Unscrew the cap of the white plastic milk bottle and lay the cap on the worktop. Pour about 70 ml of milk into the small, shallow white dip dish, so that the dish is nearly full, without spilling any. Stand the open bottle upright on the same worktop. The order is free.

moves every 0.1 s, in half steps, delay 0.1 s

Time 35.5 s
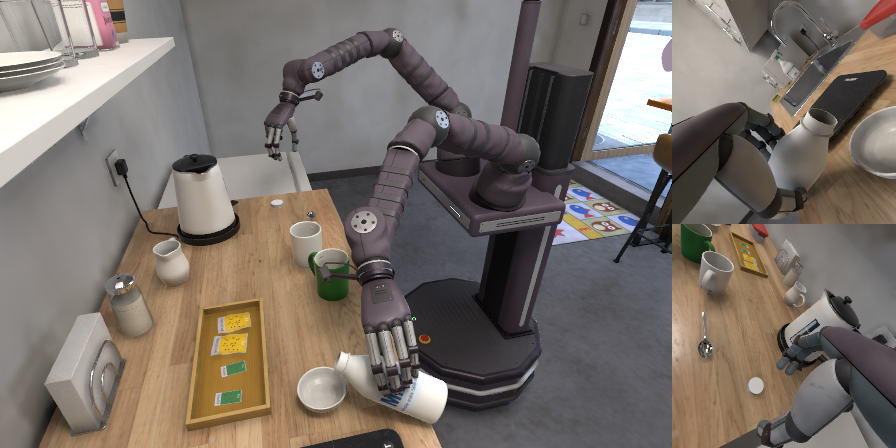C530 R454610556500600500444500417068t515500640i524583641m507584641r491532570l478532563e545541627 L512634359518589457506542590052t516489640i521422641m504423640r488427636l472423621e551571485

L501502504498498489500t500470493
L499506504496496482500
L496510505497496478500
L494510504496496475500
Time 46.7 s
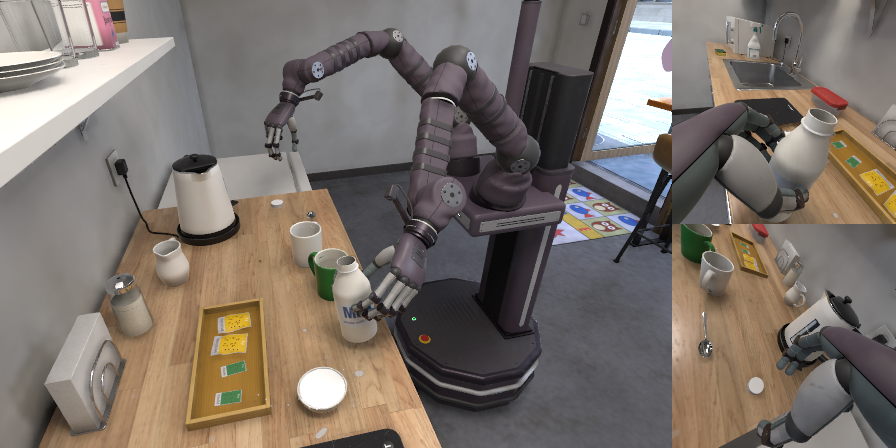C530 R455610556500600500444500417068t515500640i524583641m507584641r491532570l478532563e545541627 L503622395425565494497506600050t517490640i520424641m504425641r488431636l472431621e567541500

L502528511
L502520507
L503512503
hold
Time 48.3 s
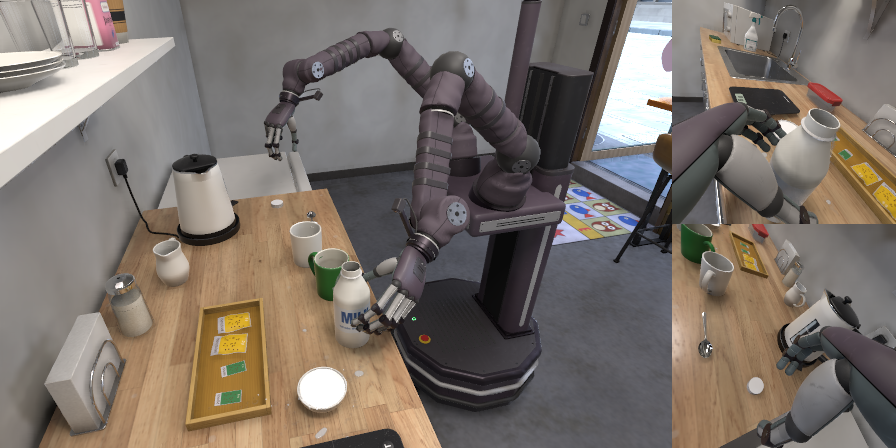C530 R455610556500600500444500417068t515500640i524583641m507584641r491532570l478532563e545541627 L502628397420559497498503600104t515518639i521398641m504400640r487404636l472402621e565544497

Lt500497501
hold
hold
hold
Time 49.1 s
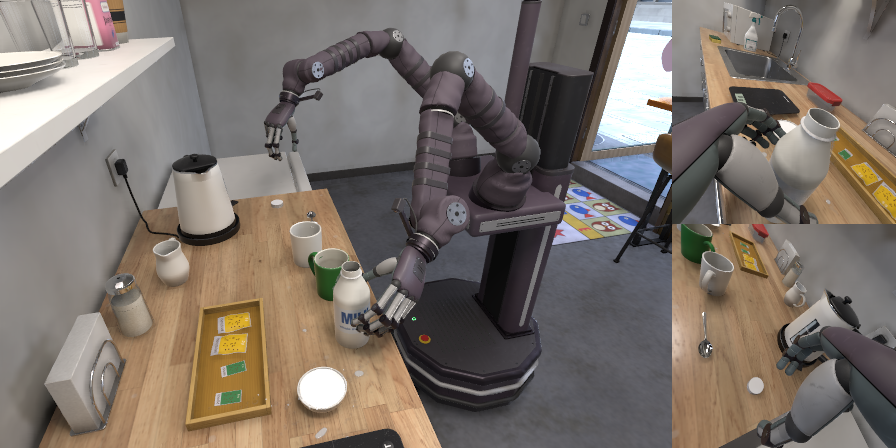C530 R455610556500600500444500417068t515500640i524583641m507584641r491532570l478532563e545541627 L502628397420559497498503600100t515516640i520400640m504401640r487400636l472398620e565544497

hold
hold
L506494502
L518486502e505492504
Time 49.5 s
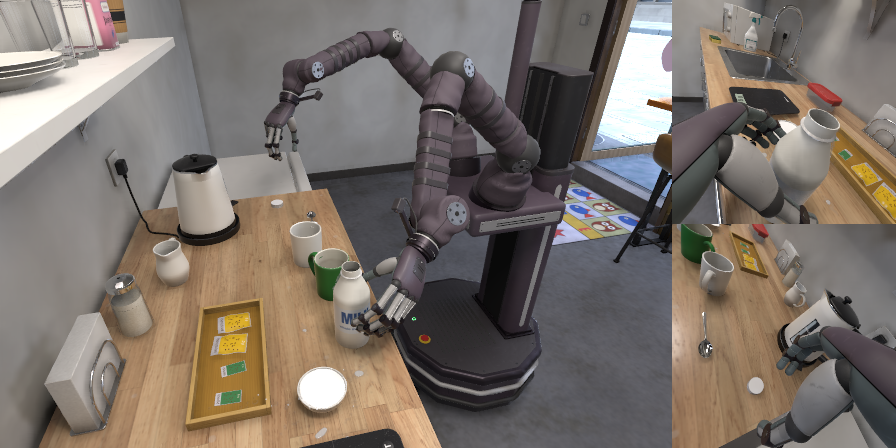C530 R455610556500600500444500417068t515500640i524583641m507584641r491532570l478532563e545541627 L502628397420559497498503600100t515516640i520400640m504401640r487400636l472398620e565544497

L537474503
L563454504
L583432505
L595412507e607422503
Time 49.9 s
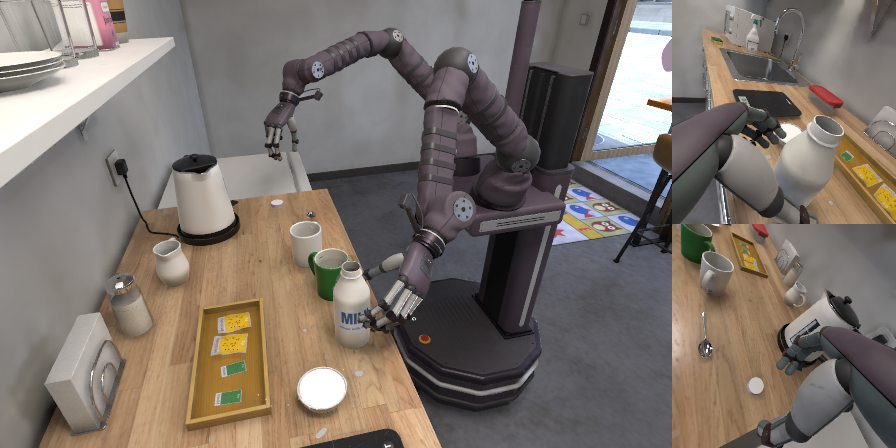C530 R454610556500600500444500417068t515500640i524583641m507584641r491532570l478532563e545541627 L508624397420559497498503600100t515516640i520400640m504401640r487400636l472398620e571538498

L597400508
L586402508
L574408508
L559424507
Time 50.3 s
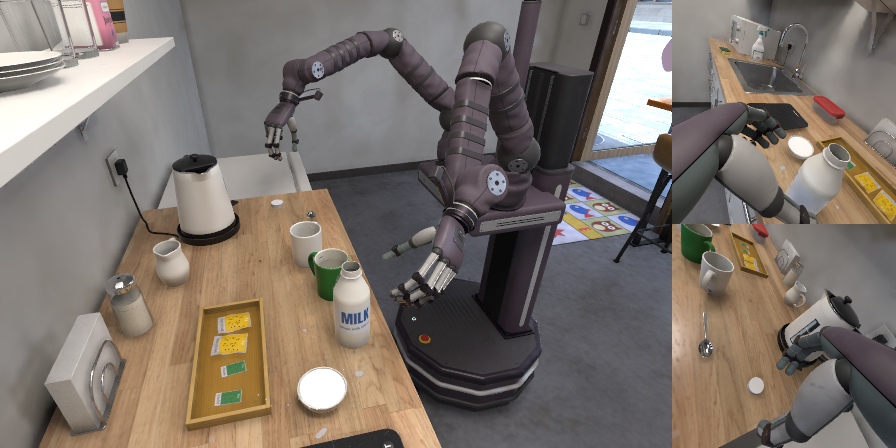C530 R455610556500600500444500417068t515500640i524583641m507584641r491532570l478532563e545541627 L521611398420559496498503600100t515516640i520400640m504401640r487400636l472398620e586528499

L547440506e579470510
L530462505e549484507
hold
L508490503
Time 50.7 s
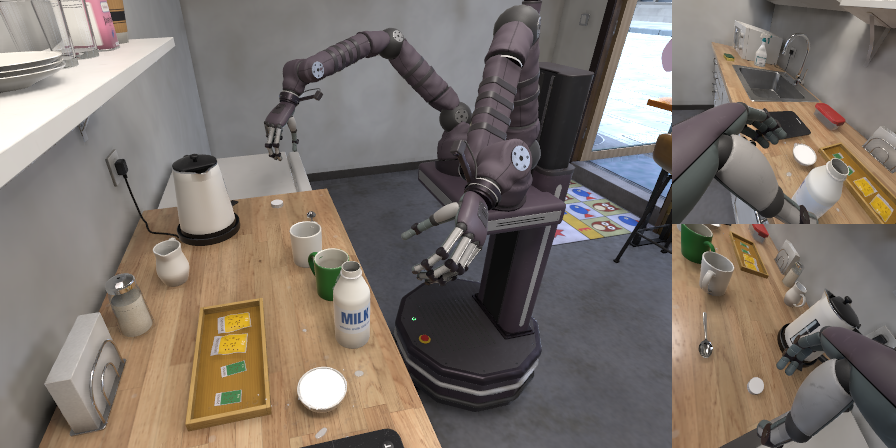C530 R455610556500600500444500417068t515500640i524583641m507584641r491532570l478532563e545541627 L529600399420559497498503600100t515516640i520400640m504401640r487400636l472398620e601522501

hold
L504496501
hold
hold
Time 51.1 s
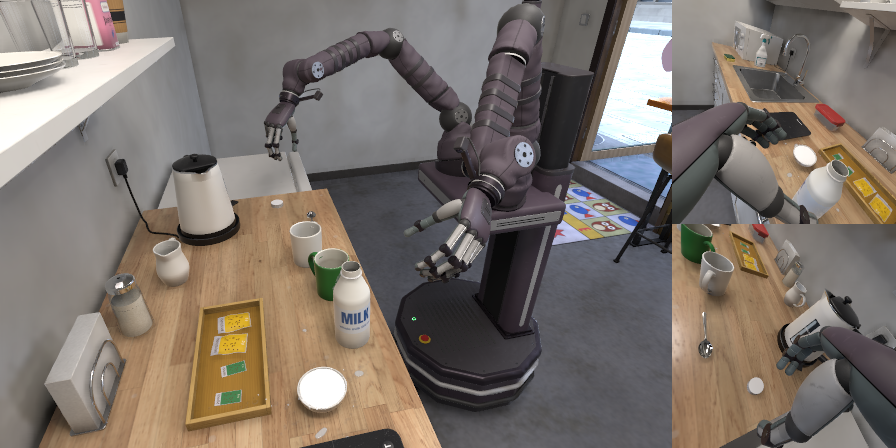C530 R455610556500600500444500417068t515500640i524583641m507584641r491532570l478532563e545541627 L529600399420559497498503600100t515516640i520400640m504401640r487400636l472398620e602521501

hold
hold
hold
hold
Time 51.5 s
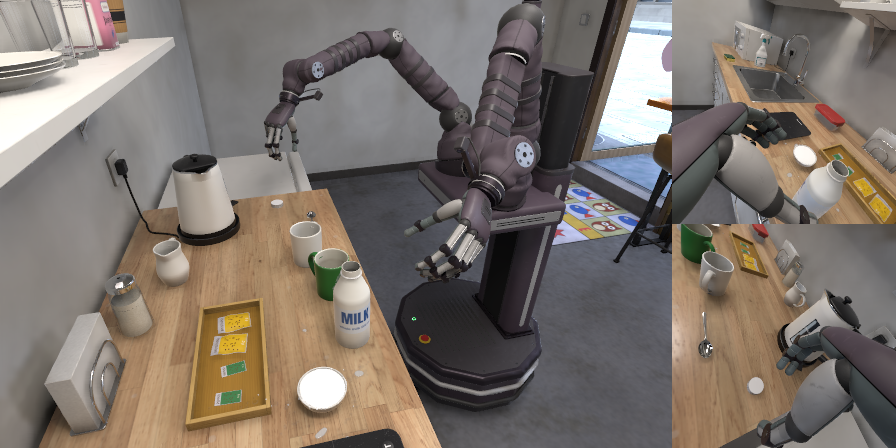C530 R455610556500600500444500417068t515500640i524583641m507584641r491532570l478532563e545541627 L529600399420559497498503600100t515516640i520400640m504401640r487400636l472398620e602521501

hold
hold
hold
hold
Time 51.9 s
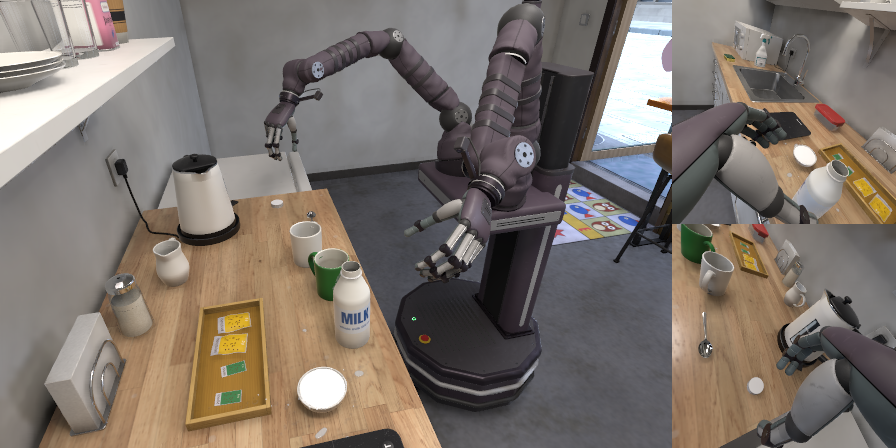C530 R455610556500600500444500417068t515500640i524583641m507584641r491532570l478532563e545541627 L529600399420559497498503600100t515516640i520400640m504401640r487400636l472398620e602521501

hold
hold
hold
hold
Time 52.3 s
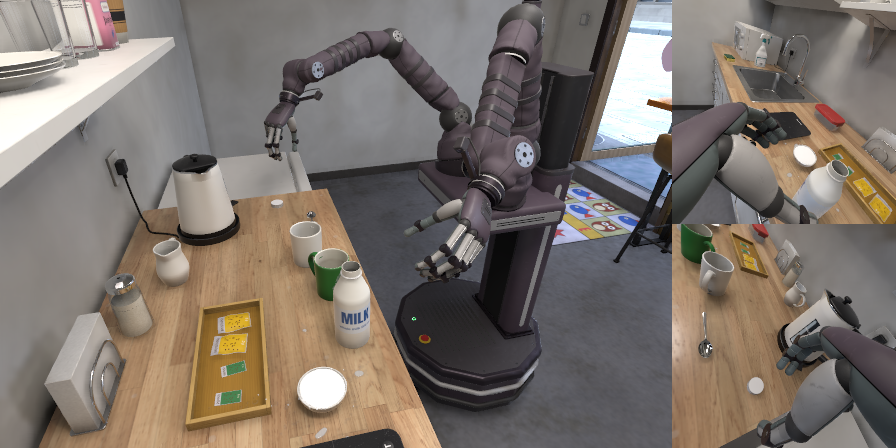C530 R455610556500600500444500417068t515500640i524583641m507584641r491532570l478532563e545541627 L529600399420559497498503600100t515516640i520400640m504401640r487400636l472398620e602521501

done
